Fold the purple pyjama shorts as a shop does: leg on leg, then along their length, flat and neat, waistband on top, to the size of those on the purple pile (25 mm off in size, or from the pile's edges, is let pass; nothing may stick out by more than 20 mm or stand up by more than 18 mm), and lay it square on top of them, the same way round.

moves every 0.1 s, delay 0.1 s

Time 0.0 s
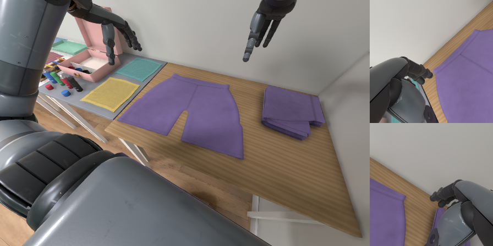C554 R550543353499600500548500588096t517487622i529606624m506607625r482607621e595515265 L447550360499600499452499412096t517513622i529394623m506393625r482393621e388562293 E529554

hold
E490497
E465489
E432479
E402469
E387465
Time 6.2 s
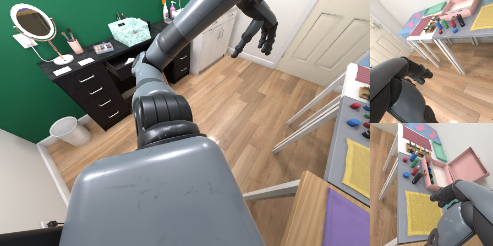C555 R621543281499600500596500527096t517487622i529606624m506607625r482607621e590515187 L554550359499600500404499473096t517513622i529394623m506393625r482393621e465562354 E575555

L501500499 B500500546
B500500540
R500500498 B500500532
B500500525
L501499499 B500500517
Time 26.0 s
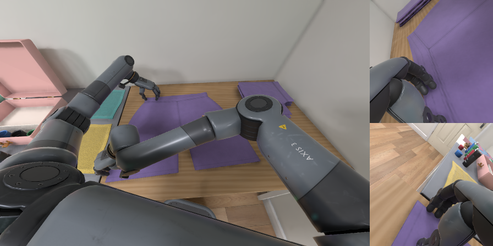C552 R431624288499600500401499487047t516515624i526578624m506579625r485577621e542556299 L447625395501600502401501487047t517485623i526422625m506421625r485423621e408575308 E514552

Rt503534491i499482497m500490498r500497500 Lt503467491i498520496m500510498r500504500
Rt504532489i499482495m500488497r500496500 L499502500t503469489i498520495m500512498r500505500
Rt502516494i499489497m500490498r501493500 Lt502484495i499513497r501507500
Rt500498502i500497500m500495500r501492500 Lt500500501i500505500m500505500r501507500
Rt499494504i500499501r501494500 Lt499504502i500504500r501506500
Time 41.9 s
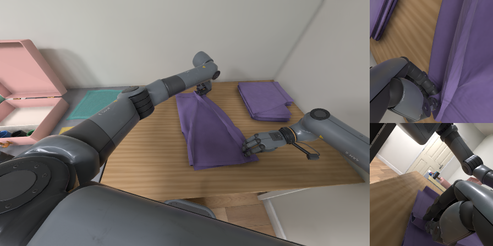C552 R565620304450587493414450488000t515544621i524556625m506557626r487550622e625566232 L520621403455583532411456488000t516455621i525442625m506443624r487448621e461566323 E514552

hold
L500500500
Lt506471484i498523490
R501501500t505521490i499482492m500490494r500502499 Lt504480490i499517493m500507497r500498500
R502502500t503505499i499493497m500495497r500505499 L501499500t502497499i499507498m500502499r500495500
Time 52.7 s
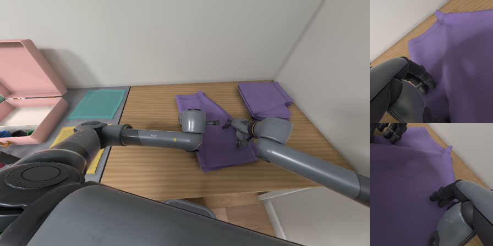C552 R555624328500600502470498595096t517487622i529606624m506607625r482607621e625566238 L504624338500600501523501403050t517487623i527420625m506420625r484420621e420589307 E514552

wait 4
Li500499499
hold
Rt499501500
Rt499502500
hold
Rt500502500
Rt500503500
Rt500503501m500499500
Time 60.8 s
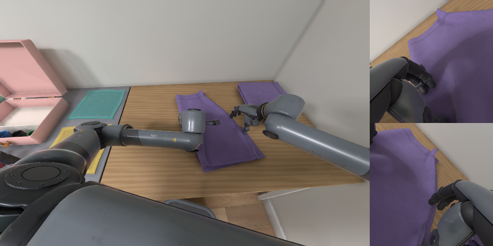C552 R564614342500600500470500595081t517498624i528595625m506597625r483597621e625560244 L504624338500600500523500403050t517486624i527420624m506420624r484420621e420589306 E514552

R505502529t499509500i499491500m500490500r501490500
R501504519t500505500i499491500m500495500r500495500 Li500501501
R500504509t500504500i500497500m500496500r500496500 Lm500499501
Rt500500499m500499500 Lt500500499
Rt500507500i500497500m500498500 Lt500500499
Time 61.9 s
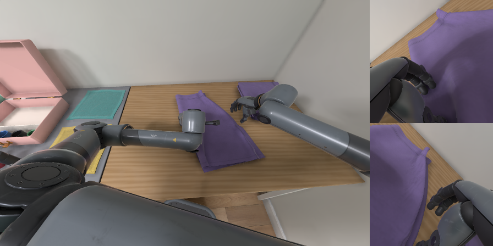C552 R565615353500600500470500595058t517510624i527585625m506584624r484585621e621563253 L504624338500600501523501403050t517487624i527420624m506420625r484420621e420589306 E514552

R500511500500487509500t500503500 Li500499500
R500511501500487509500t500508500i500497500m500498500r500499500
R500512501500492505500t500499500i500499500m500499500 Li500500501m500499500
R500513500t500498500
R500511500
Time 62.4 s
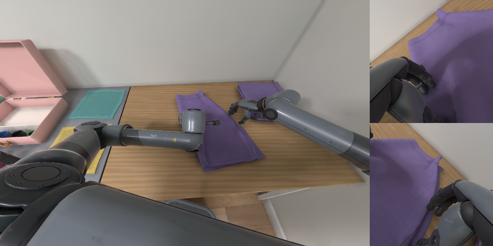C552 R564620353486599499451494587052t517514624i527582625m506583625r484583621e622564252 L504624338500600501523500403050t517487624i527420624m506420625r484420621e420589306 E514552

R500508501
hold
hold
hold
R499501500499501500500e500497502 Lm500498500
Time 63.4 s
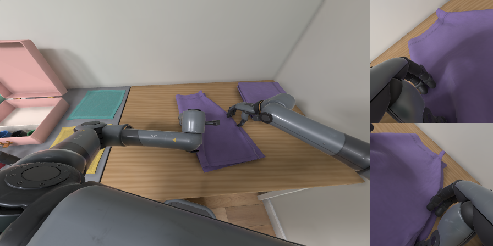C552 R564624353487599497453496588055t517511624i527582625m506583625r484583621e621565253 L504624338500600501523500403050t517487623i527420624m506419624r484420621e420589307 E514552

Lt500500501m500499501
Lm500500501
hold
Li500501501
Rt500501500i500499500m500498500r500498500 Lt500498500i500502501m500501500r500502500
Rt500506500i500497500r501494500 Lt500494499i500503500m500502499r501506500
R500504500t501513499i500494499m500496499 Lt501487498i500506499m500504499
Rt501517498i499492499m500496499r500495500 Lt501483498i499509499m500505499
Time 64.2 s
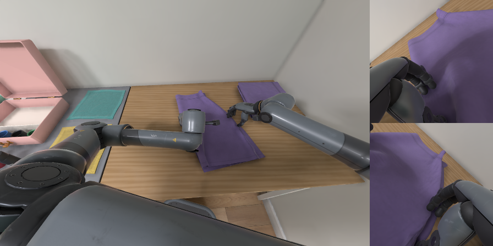C552 R564625353488599497453497588053t517512624i527581625m506581625r484580621e621565254 L504624338500600501523501403046t517484623i526421625m506421624r485423621e420589307 E514552

Rt501516498i499492499m500495499r500496500 Lt501484498i499509499m500506500r500503500
R501503500t500509499m500495500r500495500 Lt501491499m500506500r500504500
Rt500503500m500496500r500494500 Lt500498500r500505500
Rt500499500m500497500r500495500 Lt500501501m500504500r501506500
R500502500t499498500r500496500 Lt499503501i500501500
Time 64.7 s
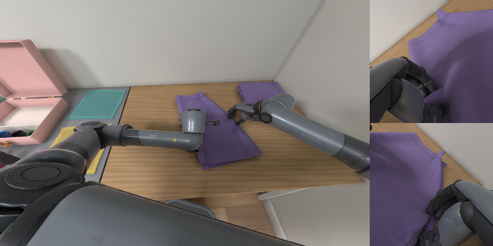C552 R564625353487599497453496588031t518527622i526573624m506574624r485572621e621565253 L504624338500600501523501403025t518470622i526430624m506427624r485430621e420589306 E514552

Rt499497501r500498500 Lr500502500
Rt499495502i500501501m500501501r500503500 Lt499506501i500498501m500500501r500497500
Rt499492502i500503501m500503501r499507500 Lt499509501i500496501m500498501r499493500
Rt499491501i500504501m500504501r499507500 Lt499510501i500495501m500497500r499493500
Rt500491500i500504500 Lt500509501m500497500
Rt500492500m500501500 Lt500507501i500496500
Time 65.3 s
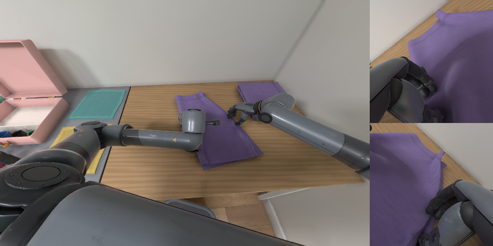C552 R564625353487599497453496588037t517522623i526575625m506576625r485575621e621565253 L504624339500600501523501403033t517477623i526427625m506427624r485427621e420589306 E514552

Rt500493500 Lt500506500m500498500
Lt500505500
Rt500502500i500499500m500499500r500495500 Lt500498500i500501500m500500501r500504500
Rt500509499i500495499m500497499 Lt500491499i500504499m500502500r501506500
Rt500516498i499492499m500496499r500495500 Lt501483498i499508499m500504500
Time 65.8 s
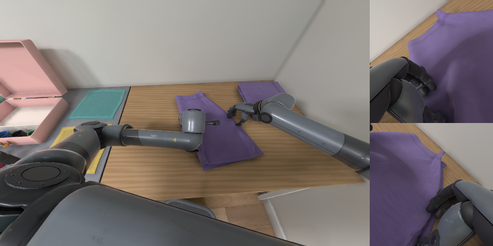C552 R564625353487599497453496588044t517517623i526577625m506577625r485576621e621565253 L504624338500600501523500403040t517481623i526425624m506425624r485426621e420589306 E514552

Rt501517497i499491499m500496499 Lt502479495i499511498m500505498r500502500
Rt501518496i499490498m500494499r500497500 Lt502481495i499511498m500506499r500501500
Rt501511498i499492499r500496500 Lt501490497i499507499m500505499r500503500
Rt500502501i500496500m500496500r500496500 Lt500500501i500502500m500503501r500504500
Rt499497501i500499500 Lt499504502r500504500
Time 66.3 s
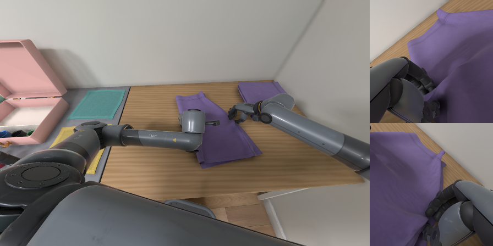C552 R564625353487599497453496588013t518538620i525566623m506570623r485569621e621565253 L504624338500600501523501403011t518461620i525435623m506431623r485431621e420589306 E514552

Rt499492503i500502501m500500501r500501500 Lt499505502i500500501r500503500
Rt499488503i500504501m500502501r500503500 Lt499505502r500503500
Rt499487502i500505501m500503501r500504500 Lt499505502i500499501
Rt499488502i500505501 Lr500502500
Rt499490501i500504501 Lt500503501
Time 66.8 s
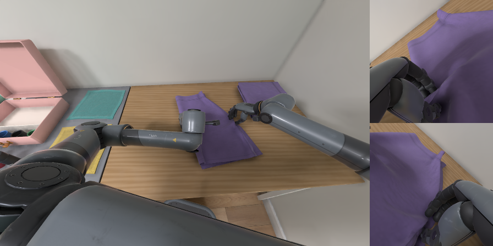C552 R564625353487599497453496588024t517529623i525568624m506570624r485570621e621565253 L504624339500600501523501403016t517466622i525435624m506431624r486437621e420589306 E514552

Rt499492501i500503501 Lm500502500r500501500
Rt499493500i500503500 Lt500503500
Rt500501500i500498500m500499500r500495500 Lm500501500
Rt500508499i500495499m500498499r501494500 Lt499505501i500498500r500497500
Rt501515497i499492498m500496499 Lt499506501r500495500
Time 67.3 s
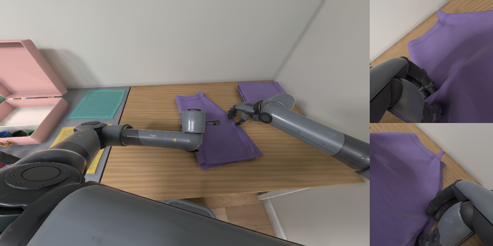C552 R564625353487599497453496588033t517522623i526571625m506571625r485570621e621565253 L504624338500600501523501403018t517468622i525435624m506432624r486438621e420589306 E514552

Rt502520495i499489497m500495498 Li500497500m500500501r499494500
Rt501513496i499492498m500496499r500499500 Lt500506501i500497501
Rt500503500i500497500m500498500r500498500 Lt500506501
Rt499496502i500501501 Li500498501
Rt499494503m500500501r500497500 Lt500505501
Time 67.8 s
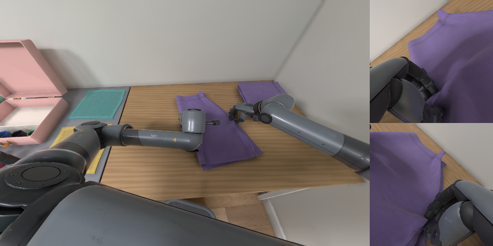C552 R564625353487599497453496588007t518540620i525561623m506566623r486565621e621565253 L504624339500600501523501403024t517473623i525432625m506432625r486432621e420589306 E514552

Ri500502501
Rt500496502r500498500
Rt500497501r500498500 Lm500500499
Rm500499501 Lt499500500i500501500m500502499r500501500
Rt500497500m500499500r500500499 Lt500496499i500503499r501507500
Rt499495501i500503501m500500501r500504500 Lt501489497i499506498m500504499
Rt499493501i500504501m500501500r499506500 Lt501483496i499509498m500505499
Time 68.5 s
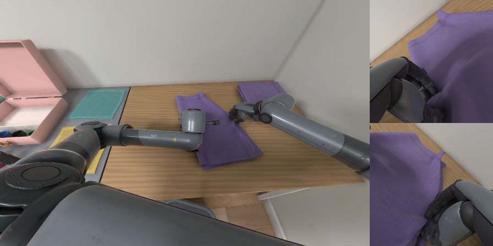C552 R564625353487599497453496588015t517533623i525563624m506566624r486561621e621565253 L504624338500600501523500403024t517474623i525434624m506433624r486435621e420589306 E514552

Rt499496501i500502501m500499500r500504500 Lt501482495i499509498m500506499
Rt500496501 Lt502477491i499513496m500508498
Rt500499500r500498500 Li499513496m500508498r500502500
Rt500502500i500499500r501495500 Lt502483494i499512496
Rt501509498i500495499m500498499r501494500 Lt502486495i499511497r500503500
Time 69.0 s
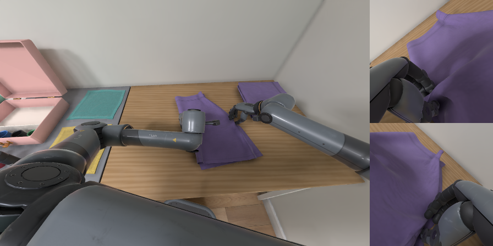C552 R564625353487599497453496588018t517530623i525564625m506566624r486565621e621565253 L504624338500600501523501403006t517461620i525440623m506437624r486439621e420589306 E514552

Rt501516495i499491497m500496498 Lt502488496i499510497r500503500
Rt502517494i499490497m500494498 Lt502491497i499508498m500506499r500503500
R500502500t502518493i499489496m500494498r500499500 Lt502492498i499507498
Rt502515494i499490496m500495499 Lt502490497i499508498r500502500
Rt503523488i499484493m500493498r500499500 Lt504478491i499514495m500509497
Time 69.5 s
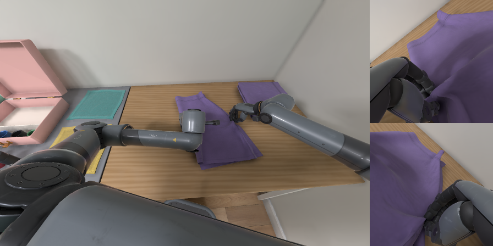C552 R564625353487599497453496588000t518544619i525559623m506559622r486559621e621565253 L504624339500600501523501403005t516461621i525441624m506438624r487443621e420589306 E514552

R499501500t504523487i499482492m500494498r500498500 Lt505470485i498519492m500512495
Rt505522487i498481492m500494498r500497500 Lt505470484i498520491m500513495r500501500
R499501500t505517491 Lt505470484
Ri499484493m500494498r500498500 Li498521491m500513495r500502500
Ri499483493m500494498r500498500 Lt506470484m500514494
Rt505518490m500493498r500498500 Lr500502500
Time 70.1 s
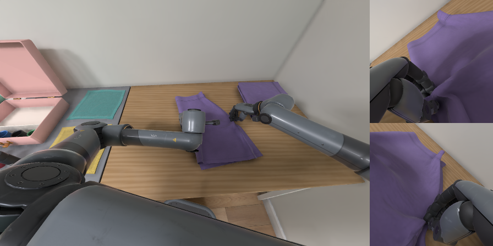C552 R563625353487599497453496588000t516552617i524555623m506556622r487555621e621565253 L504624339500600501523501403003t516460621i525441624m506439625r487445621e420589306 E514552

Ri499482492 Lt506469483i498522490
Rt505519489r500498500 Lm500514494
Ri498482492m500492497
R500499500t506520488 L500501499
R500496500i498481492 L500498499r500502500
R500493500r500499500 L500495499
R500491500i498481491 L499492499t506468483
R500490500t506521488i498480491m500491497r500499500 L499490499m500513494
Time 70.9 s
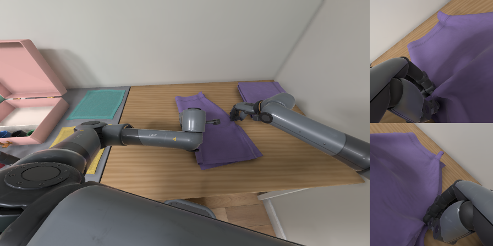C552 R563624352487599497453497588000t516552618i524554624m506555623r487553621e621565253 L504622338500600500523500403002t516460621i525442624m506440625r487447621e420589306 E514552

R500488500m500491496 L500489500
R500488500t501490506i500499501m500499502r500496500 L500489500i498523490
R499488500t501492505i500496500m500497501r500496500 L500489500
R499492500 L500492500
R500497500t501497503i499492499m500494500r500498500 L500496500m500514494
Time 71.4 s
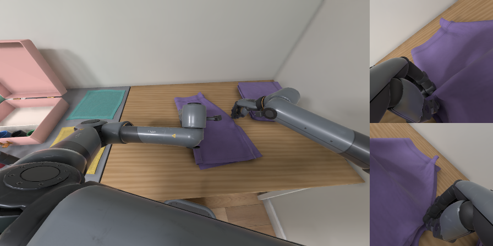C552 R563618352487599497453497588000t516548621i524556626m506554625r487549621e622562253 L504617338500600500523500403002t516460622i525442625m506441625r487447621e421588307 E514552

Rt501498501i500495498m500498499r500503500 Lt506467482r500501499
Rt501497501i500496499
Rt500495501i500497499m500499499
Rt500496500i500496499m500498499 Lr500501500
Rt500497500
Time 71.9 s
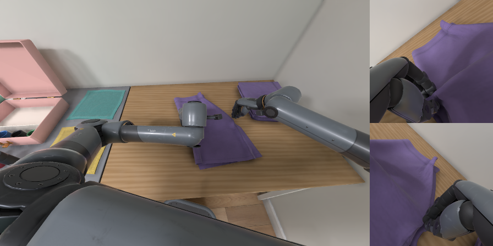C552 R563617352487599497453497588000t516547622i524555626m506553626r487551621e622562253 L504616338500600500523500403002t516460622i524442625m506441625r487448621e421588308 E514552

hold
Rt500499500
R500499500500501499500t500498500m500499499
R502499500500505496500t500494501i500501500m500503500r500503500
R503500500501508493500t500492502i500502500m500504500r500504500
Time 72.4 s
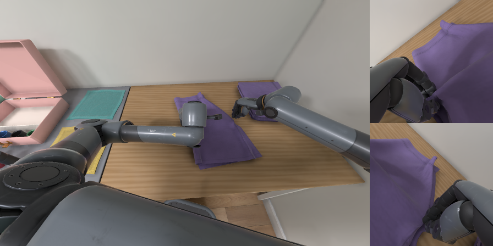C552 R563617353489599497454497589000t516546621i524554626m506552625r487551621e622562253 L504616338500600500523500403002t516460622i524442625m506441625r487448621e421588308 E514552

R503500500501510492500t500485502i501510500m500511501r499508500
R503500501501509493500t500492501i500504500m500504500r500504500
R504501501501506495500t500491500i501508499m500507499r499508500
R504502500t500490500i501509499m500509499r499510500
Rt500486500i501514499m500515499r499512500
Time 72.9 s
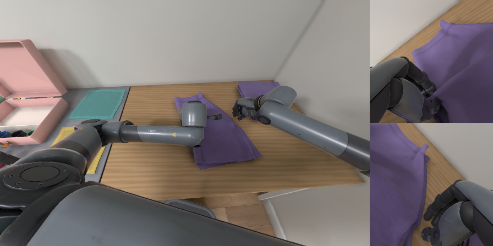C552 R566617353500600500467500595014t516531623i525562625m506562625r486561621e621563253 L504616338500600500523500403002t516460622i524442625m506441625r487448621e421588308 E514552

R501500500t500483500i502517500m500516500r499513500
Rt501483500i502517500m500517500r499516500
Ri501511500m500511500r499513500
Rr499510500
hold
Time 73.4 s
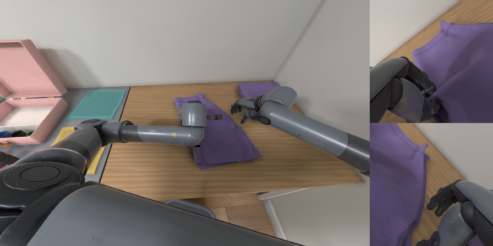C552 R566617353500600500467500594058t517510623i527584625m506584625r484582621e621563253 L504616338500600500523500403002t516460622i524442625m506441625r487448621e421588308 E514552

hold
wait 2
R499499499
hold
hold
R500501500500499500500t500502501r500499500
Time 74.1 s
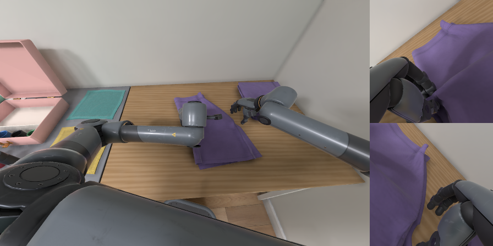C552 R566617353500600500467500594060t517508623i527585625m506585625r484585621e621563253 L504616338500600500523500403002t516460622i524442625m506441625r487448621e421588308 E514552

R497503498502495500500i500499500m500499500r500498500
R494505495505491501500t500503500i500497500m500497500r500497500
R493506494505489501500t500504500i500498500m500499500
R494507495505489501500t500511499i500495500m500498500
R495509497503493500500t500502500i500499500
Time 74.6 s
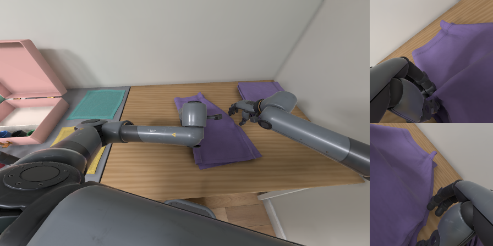C552 R564619351499600506455494589054t517512624i527583625m506583625r484583621e622563251 L504616338500600500523500403002t516460622i524442625m506441625r487448621e421588308 E514552

R496511498t500498500
R497509499
R498507499
R499505500
R499503500t500499500
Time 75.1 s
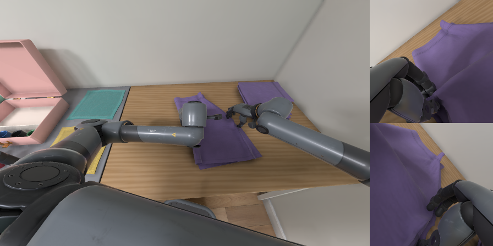C552 R562624351499600508451493587053t517512623i527582625m506582625r484582621e622566250 L504616338500600500523500403002t516460622i524442625m506441625r487448621e421588308 E514552

R500503500
hold
hold
R500500499
R500497499
R499497500
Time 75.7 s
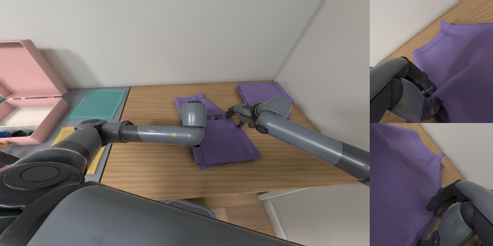C552 R562624351499600507451493587054t516512623i527582625m506582625r484582621e622566250 L504616338500600500523500403002t516460622i524442625m506441625r487448621e421588308 E514552

R497497499
R495499499
R495501499499500500500
R497504500
R499505500498500500500
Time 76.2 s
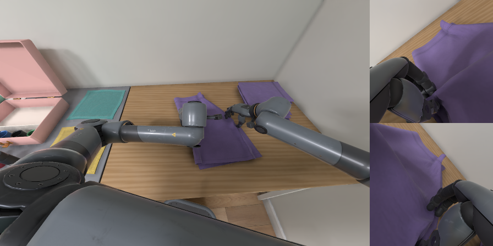C552 R560624350499600507451493587054t517512623i527582625m506582625r484582621e621566250 L504616338500600500523500403002t516460622i524442625m506441625r487448621e421588308 E514552

hold
hold
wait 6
R500502500t501501500r500497500
R499502501t501508500i500496500m500498500r501494500
R499502501501500500500t501519498i499490499m500495499
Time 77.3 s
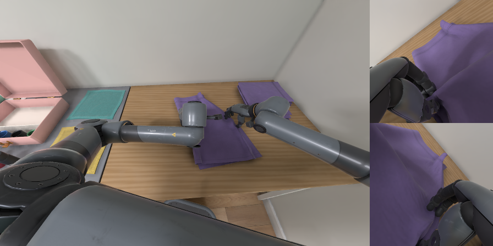C552 R560624350499600505451495587054t517512623i527582625m506582625r484581621e621566251 L504616338500600500523500403002t516460622i524442625m506441625r487448621e421588308 E514552

R499502501t502531493i499483497m500491498r500496500
R499502501t503536489i498479496m500487498r500495500
R500502502t502523493i499485497m500489499r501493500
R500501501501500500500t501505499i499493499m500492499r501491500
R500500501t500497503i500497500m500496500r501492500
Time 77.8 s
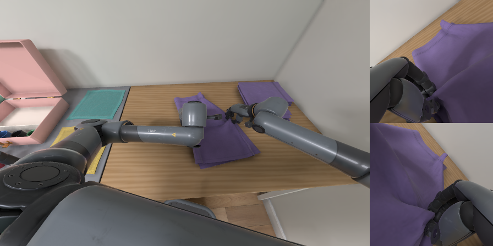C552 R560625351499600506451494587003t519545617i525563622m506568623r485572621e621567252 L504616338500600500523500403002t516460622i524442625m506441625r487448621e421588308 E514552

Rt499493504i500500501m500499501r500497500
R499501502501500501500t499486505i500505502m500502502r500501500
Rt499483504i501508502m500504502r500504500
R499501501501500500500t499487503i501506502m500502501r500501500
R499501501501500500500t499490502i500505501
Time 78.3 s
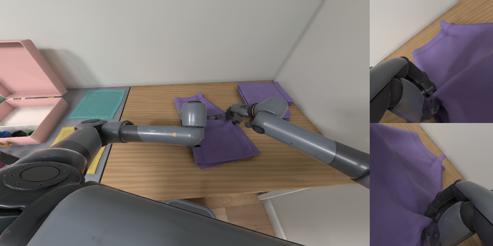C552 R559625352498600508451492587020t518531622i525566624m506569625r485569621e621568252 L504616338500600500523500403002t516460622i524442625m506441625r487448621e421588308 E514552

Rt499492502
Rt499492501
hold
R500503500i500499500
hold
hold
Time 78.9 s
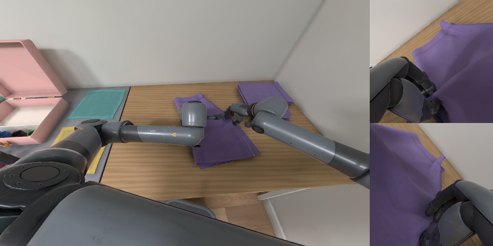C552 R559624353498600509451491587028t517524623i526569625m506569625r486568621e621568252 L504616338500600500523500403002t516460622i524442625m506441625r487448621e421588308 E514552

R500503500501500500500t500500501i500497500m500498500r500498500
Rt501504499i500497499r500495500
R500503500501500501500t501512497i499493498m500497499r500495500
R499503501502500501500t502520494i499490497m500495498r500495500
Rt502517495i499491498m500495498
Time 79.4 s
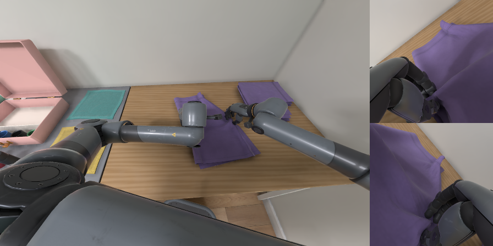C552 R559624353497599510451490587017t517531622i525563623m506566624r486563621e620568252 L504616338500600500523500403002t516460622i524442625m506441625r487448621e421588308 E514552

R499501501t501511497
R499500501501500500500i500496499m500497500r500498500
R499500501502500500500t500506499i500495499m500497500r500498500
R498501502504500501500m500497500r500497500
R498501503505500501500t501507498i500494498m500496499r500497500
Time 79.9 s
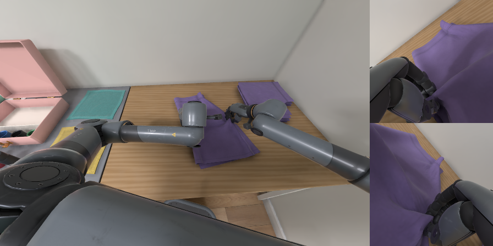C552 R558625353497599514451487586001t518542620i525558623m506561623r486560621e620569251 L504616338500600500523500403002t516460622i524442625m506441625r487448621e421588308 E514552

R499501502503500501500t501508497i499493498m500496499r500497500
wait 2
Rt501509497i499493497m500497499r500499500
Rr500499500
Ri499492498
Rm500497500r500499500
R500500500t501509497
R500497499499501500500t501510496i499492497m500496499r500499500
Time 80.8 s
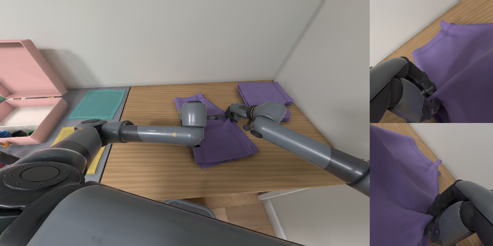C552 R558625354496598517452483586000t518542621i524557624m506558623r487556621e620571250 L504616338500600500523500403002t516460622i524442625m506441625r487448621e421588308 E514552

R499493498497502499500t501511496i499491497r500498500
R499491498496503499500
R500489498496504500500
R501489497496505500500t502511496m500498500r500499500
R501488497495505499500
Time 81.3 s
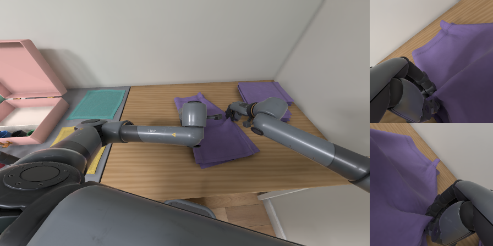C552 R558621353497599512455488589000t517543621i524557624m506555622r487553621e621569251 L504616338500600500523500403002t516460622i524442625m506441625r487448621e421588308 E514552

R501487498495504499500i499490496e502489504
R501487498496504499500t502511496r500499500e501489505
R500492498i499489496m500499500
R500497499499501500500
Rr500499500
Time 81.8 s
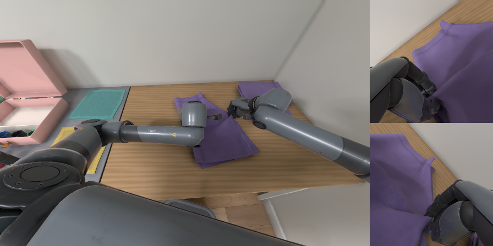C552 R558615351499600505462495592000t517543621i524557624m506553623r487552621e621565253 L504616338500600500523500403002t516460622i524442625m506441625r487448621e421588308 E514552

Rm500498499
Rt502512495
hold
R500500500
R500496500499500500500 L500495500
R501489500496501499500 L499486501
R501481500495502499500 L499479501e501491507
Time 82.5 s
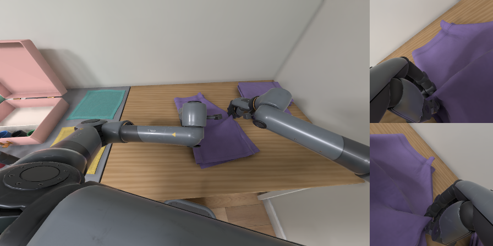C552 R558615351499600504462496593000t517544621i524557624m506552622r487551621e621565253 L504615338500600500523500403002t516460622i524442625m506441625r487448621e421588308 E514552

R500478500 L499477500e499481512
R500477500 L499476499e497471516
R500477499 L500477499e497468516
R500481499 L500481499e498475511
R500490500 L500490500e499487505
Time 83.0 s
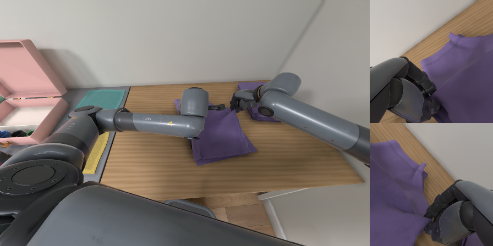C552 R559603351500600500464500593000t517544621i524557624m506552622r487551621e621559255 L504604338500600500523500403002t516460622i524442625m506441625r487448621e421576314 E514552

hold
L500500500
hold
hold
R500488499 L500487500e499484506
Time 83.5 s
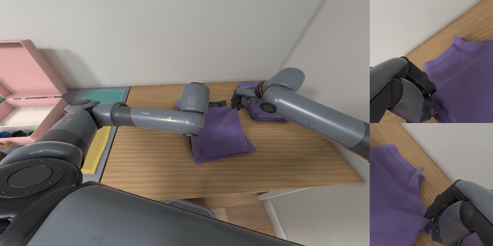C552 R559601351500600500464500593000t517544621i524557624m506552622r487551621e621558255 L504601338500600500523500403002t516460622i524442625m506441625r487448621e421573315 E514552

R500476499 L500475500e499471510
R500470500 L500470499e498469509
R499471500 L500471499e498470507
R500471500 L500470500i498523490e499469506
R500471499 L500471500e501470505
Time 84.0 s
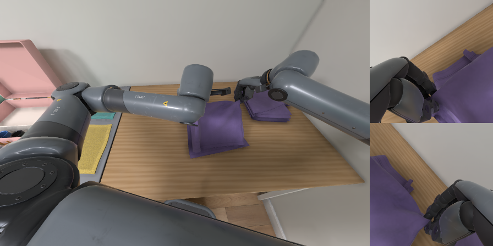C552 R559588351500600500464500593000t517544621i524557624m506552622r487551621e621553256 L504588338500600500523500403002t516460622i524442625m506441625r487448621e420560319 E514552

R500471499 L500471499e499474503
R500471500e500493502 L500470499t506466482i498523489m500514494e500474501
R500471500e499488504 L500470500r500501500e499471501
R499472499e498486503 L500471499m500514493e498468499
R500470500 L500470499t506465481m500515493e497462496
